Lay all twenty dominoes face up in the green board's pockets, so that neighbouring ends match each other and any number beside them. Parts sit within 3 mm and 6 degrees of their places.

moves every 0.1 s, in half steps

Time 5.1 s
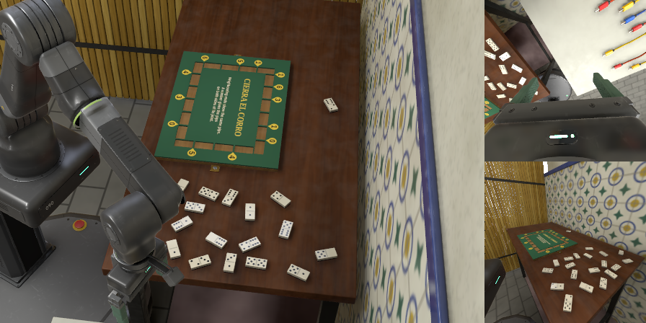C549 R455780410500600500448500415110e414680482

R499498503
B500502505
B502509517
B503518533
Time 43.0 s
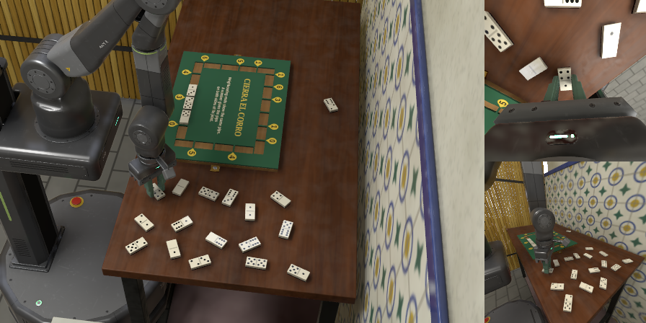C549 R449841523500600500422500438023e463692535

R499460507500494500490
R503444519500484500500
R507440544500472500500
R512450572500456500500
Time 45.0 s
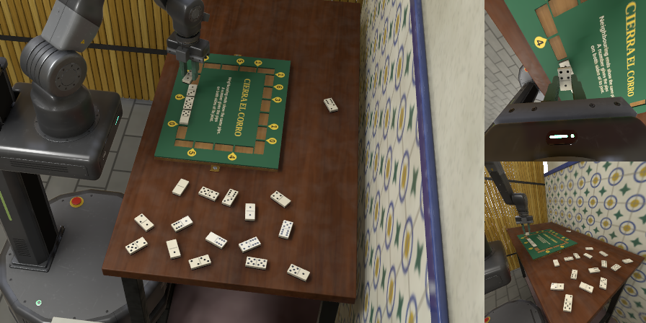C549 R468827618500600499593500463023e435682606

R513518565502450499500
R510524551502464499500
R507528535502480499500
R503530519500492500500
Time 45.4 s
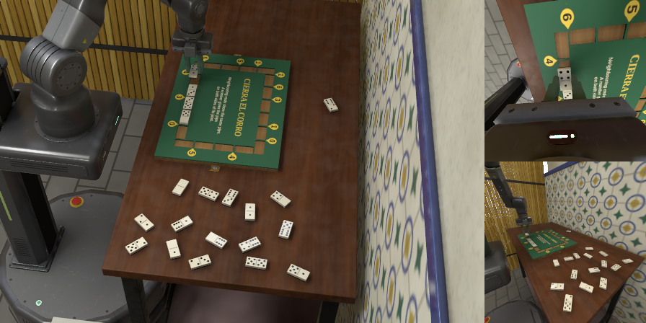C549 R470832628500600500599500486023e437687614

R501524506
R501516502
R499508498
hold
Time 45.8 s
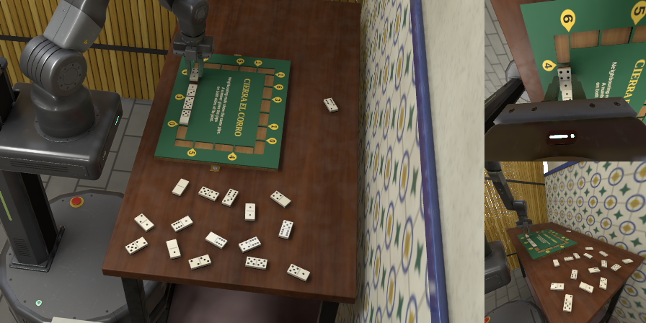C549 R470836629500600499599500486023e439691617

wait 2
R499500498
hold
R499504498
R499508498
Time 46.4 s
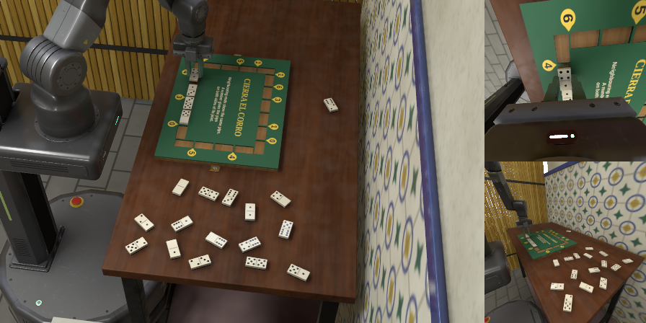C549 R470836629500600499599500486023e439691618

R499510498
R499510498
R497508499
R497506499
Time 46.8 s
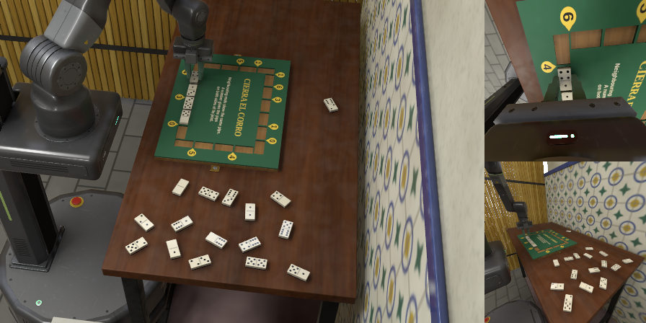C549 R470839629500600499599500486023e440693619

R499504498
hold
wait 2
R499500498500500500515
hold
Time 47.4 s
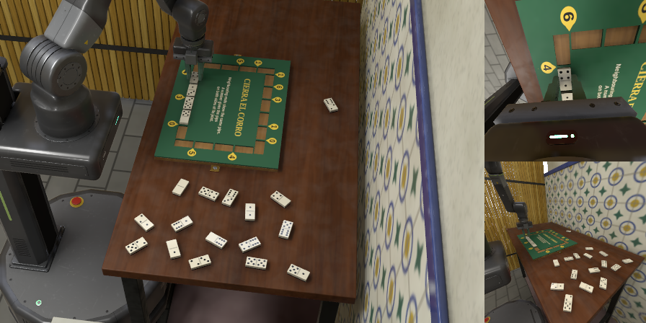C549 R470839629500600500599500486023e441693619

hold
hold
hold
hold
R499490498
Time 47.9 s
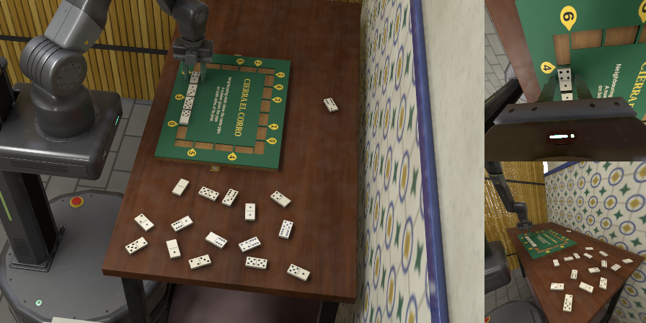C549 R470839629500600499599500486038e441693619

R499476498
R502462490500502500500
R506450472500504500500
R511450447500508500500
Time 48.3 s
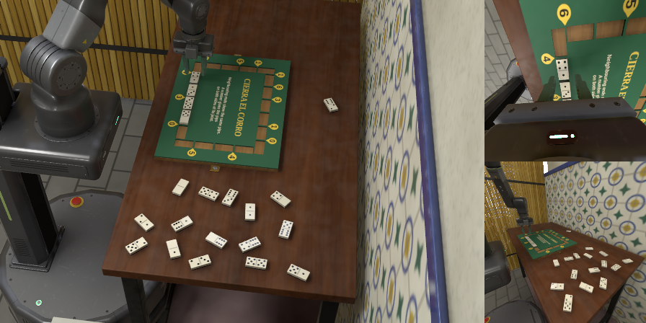C549 R471830625500600500599500484038e438687614

R519462423500514500500
R524476407500516500500
R527486399500518500500
R527494399500518500500
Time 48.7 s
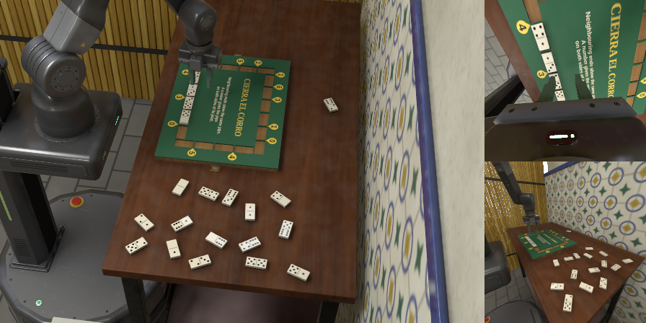C549 R477826604500600500596500472038e441682600

R525496400500518500500
R525498400499518498500
R524500398499520498500
R524500398500520500500
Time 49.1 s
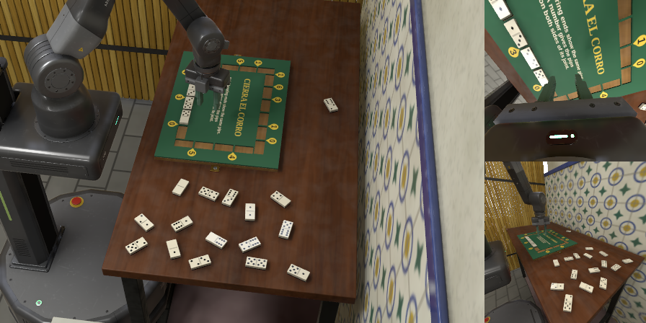C549 R482826582500600501591500458038e447681587

R527500399498518501500
R527500399497518499500
R525498400499518498500
R525498400500518500500
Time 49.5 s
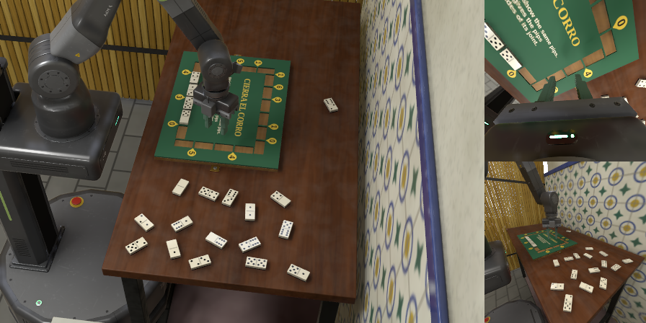C549 R488825560500600501584500446038e453681572

R525500400498518501500
R525500400497520499500
R525498400499520498500
R525498400500518500500
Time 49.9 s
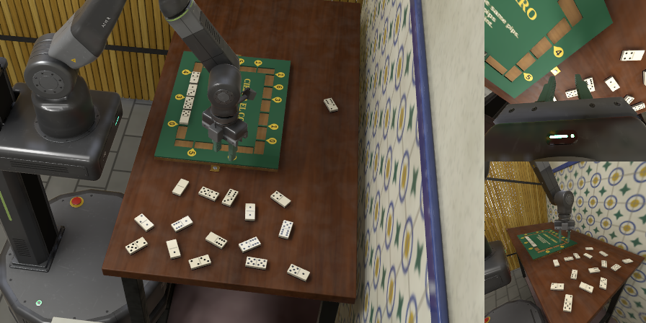C549 R494826538500600501575501434038e457683558

R525500400498518501500
R526500401497518499500
R526498401499518498500
R525498400499518498500
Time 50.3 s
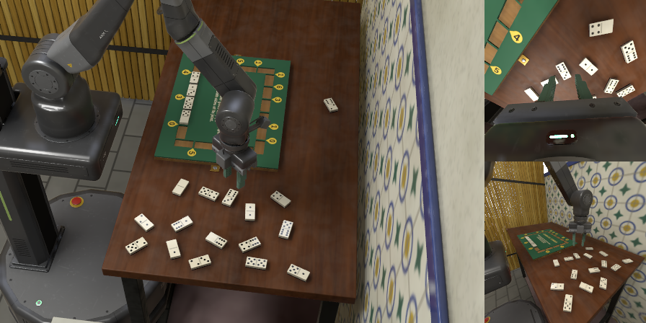C549 R499826515500600501565500424038e459687544

R525500400498518501500
R524502402498520501500
R525508404499520498500
R522516412499518498500
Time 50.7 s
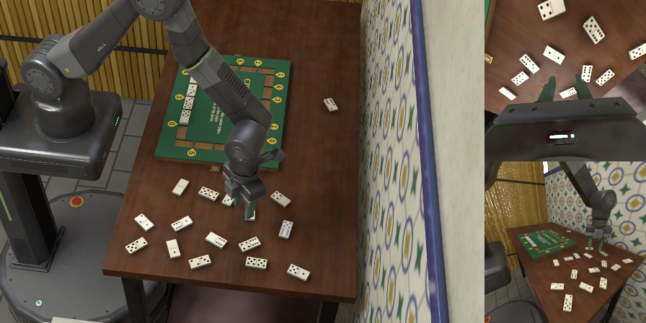C549 R505827494500600500553500415038e462693531

R520528425498516501500
R516538443498514501500
R508546462500510500500
R503544480499506498500
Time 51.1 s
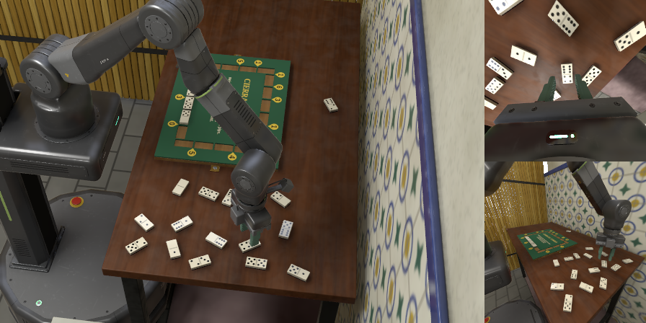C549 R508836482499600501545501411038e467703522

R501538493
R500528500
R498518501
R498510501
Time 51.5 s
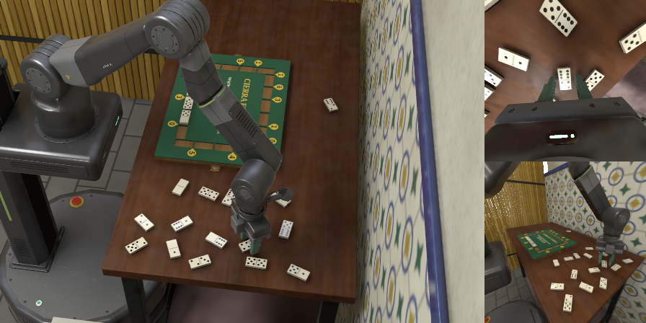C549 R508842481500600500545500411038e470708520

hold
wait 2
R499498503
hold
R500498504
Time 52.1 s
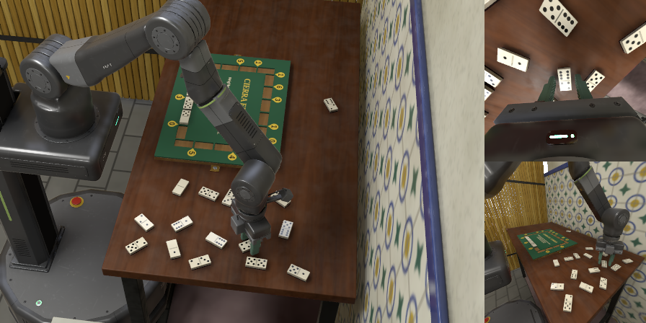C549 R508842482500600500545500411038e470708520

hold
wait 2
R498498501500500500477
hold
hold
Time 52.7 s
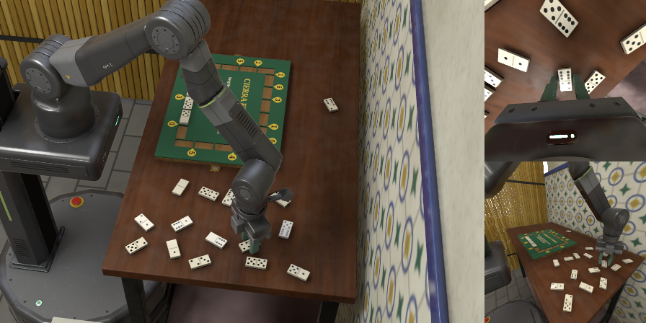C549 R508842482500600500545500411024e470708520

hold
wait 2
R499490503
R499476503
R496458509
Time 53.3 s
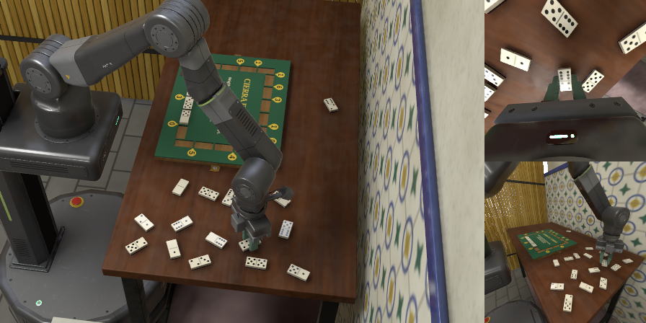C549 R508840482500600500545500411023e469706520

R493442522500496500500
R489440544500492500500
R483450572500488500500
R479464591500484500500
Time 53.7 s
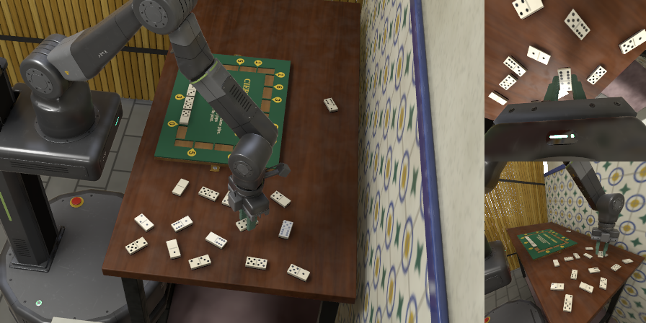C549 R506829491500600500550500413023e464696528

R477478600500484500500
R475488600501484502500
R473494601501482502500
R476498602500482500500
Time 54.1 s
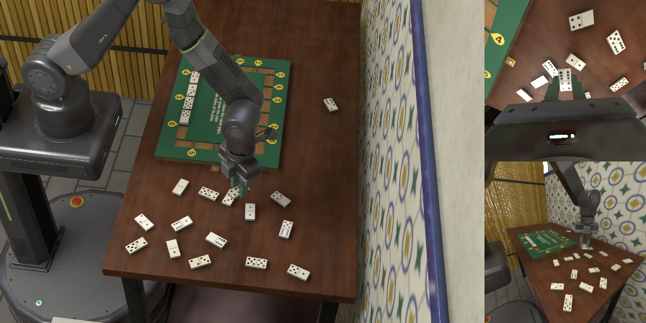C549 R501826513500600500561500421023e460689541

R476498602502482499500
R475498600502482499500
R475498600500484500500
R476498602500484500500
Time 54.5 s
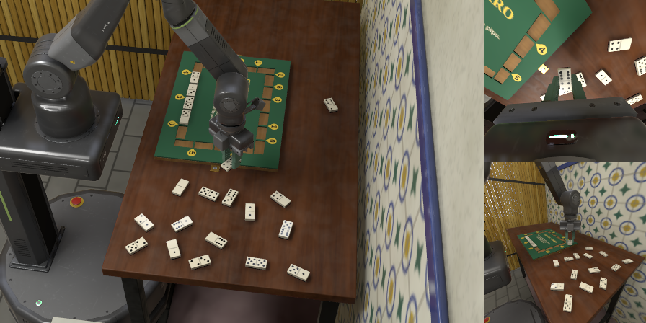C549 R497825533500600499570500428023e458685555

R475500600502482499500
R475500600503482501500
R475498600501482502500
R475498600500484500500
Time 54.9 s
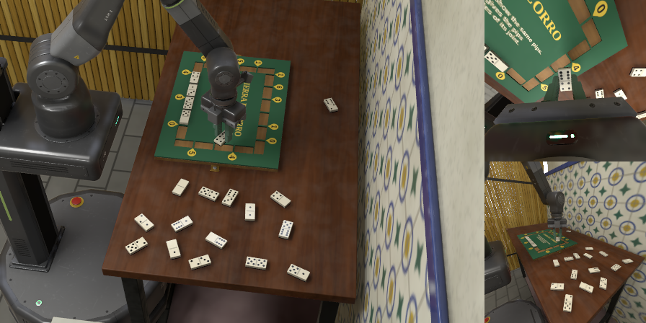C549 R491826558500600499580500440023e455682570

R475498600502484499500
R475498600502482499500
R475498600502482499500
R475500600501482502500
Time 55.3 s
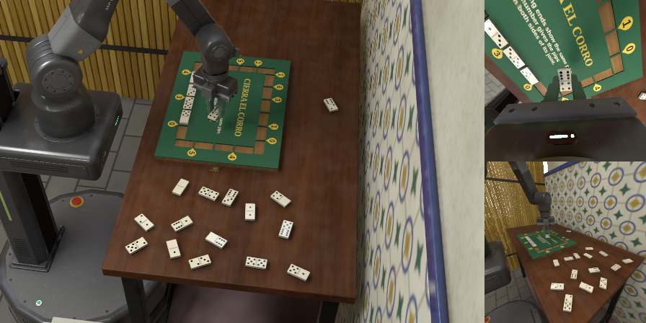C549 R486825580500600499587499451023e450682584

R475500600501482502500
R477498600502484499500
R476498598502484499500
R474498599503482501500
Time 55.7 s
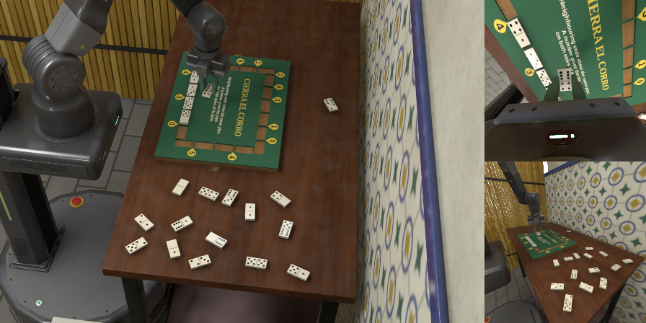C549 R481826603500600499593500462023e444682597

R477498600503482501500
R476500598500482500500
R477502595500482500500
R479506590502484499500
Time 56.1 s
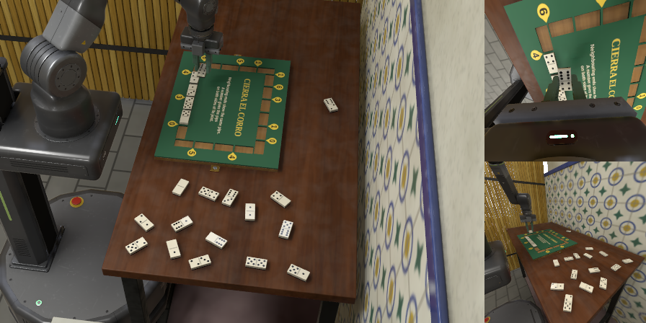C549 R476826625500600499597500476023e438684609

R482512579503486501500
R484518565501486502500
R485524550500490500500
R490528534502494499500
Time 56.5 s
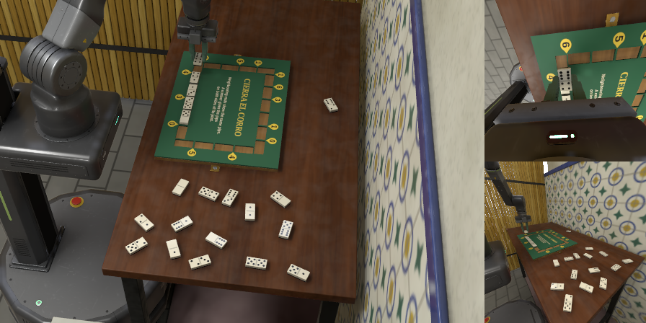C549 R473830640500600499599500485023e435689618

R496530518
R497524508
R498516501
R499508498
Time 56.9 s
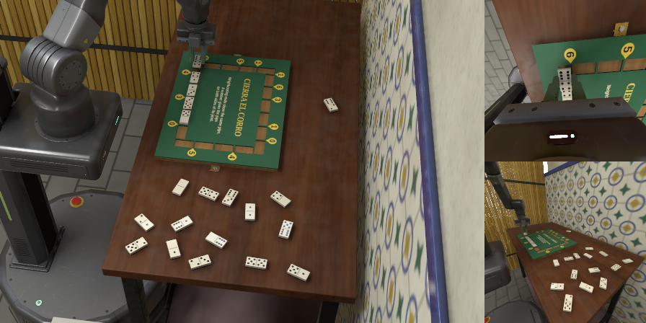C549 R472835643500600500599500486023e437693623

hold
hold
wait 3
R499500494
hold
